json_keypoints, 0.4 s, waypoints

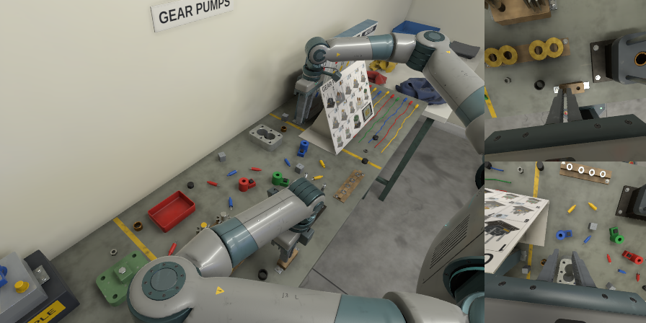R 663 -322 171, 0 0 -100, -3 100 0, 34. L 404 136 52, 0 0 -100, 0 -100 0, 8. Base. Camera 271 525 777, 45 -56 -69, -76 -65 4
{"right": {"points": [662.9, -322.5, 290.7, 663.3, -349.0, 170.6, 661.9, -295.4, 170.7]}, "left": {"points": [404.0, 136.4, 171.5, 404.4, 122.0, 51.6, 404.5, 150.5, 51.5]}, "base": [0.0, 0.0, 0.000]}

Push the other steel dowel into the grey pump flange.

{"right": {"points": [662.5, -322.1, 291.0, 663.0, -348.6, 170.9, 661.5, -295.0, 171.1]}, "left": {"points": [388.2, 113.8, 251.5, 388.7, 103.7, 131.5, 388.7, 123.7, 131.5]}}
